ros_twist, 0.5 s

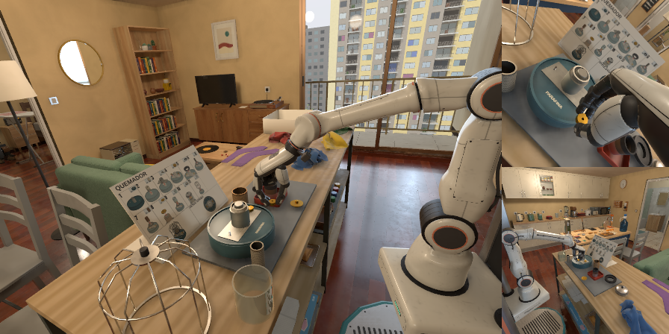R 557 -104 957, -1 -2 -100, 100 -3 -1, 17, tips 21 45 177, 34 83 178, 9 85 178, -14 61 79, -31 60 72. Camera 455 656 1426, 20 -89 -40, -98 -18 -8

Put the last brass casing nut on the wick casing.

twist: {linear: {x: 0.140, y: 0.131, z: 0.090}, angular: {x: 0.00, y: 0.00, z: 0.38}}
gripper: {position: 0.003}
thumb: {thumb_x: 0.000, thumb_y: 0.000, thumb_z: 0.000}
index: {index_x: 0.000, index_y: 0.000, index_z: 0.000}
middle: {middle_x: 0.000, middle_y: 0.000, middle_z: 0.000}
ring: {ring_x: 0.000, ring_y: 0.000, ring_z: 0.000}
little: {little_x: 0.000, little_y: 0.000, little_z: 0.000}
